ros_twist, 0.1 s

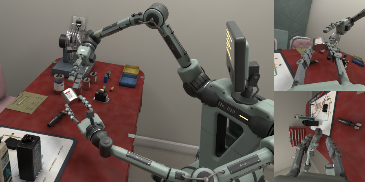R 512 -525 205, 64 52 -56, -49 -29 -83, 51. L 554 -431 155, -3 -99 15, -89 10 45, 51. Camera 980 355 734, -61 -63 -48, -77 63 14

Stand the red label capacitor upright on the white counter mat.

right_twist: {linear: {x: 0.021, y: 0.017, z: -0.013}, angular: {x: 0.03, y: -0.05, z: 0.04}}
right_gripper: {position: 0.051}
left_twist: {linear: {x: 0.000, y: 0.000, z: 0.000}, angular: {x: 0.00, y: 0.00, z: 0.00}}
left_gripper: {position: 0.039}
